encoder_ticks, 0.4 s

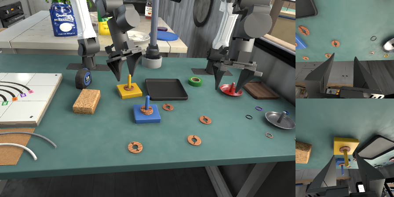R joints 41 -18 136 34 90 1, 256 -128 60, 36 31 -88, -64 77 1, 58. L joints 17 13 93 56 91 2, 408 194 110, 30 -8 -95, 26 97 0, 58. Camera 904 -108 391, -83 10 -55, 7 100 7
2514,1841,3593,2433,3072,2065,58,2243,2191,3105,2690,3082,2069,58

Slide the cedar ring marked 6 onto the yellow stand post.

2414,1801,3462,2607,3066,2055,58,2301,2257,3148,2530,3077,2050,58
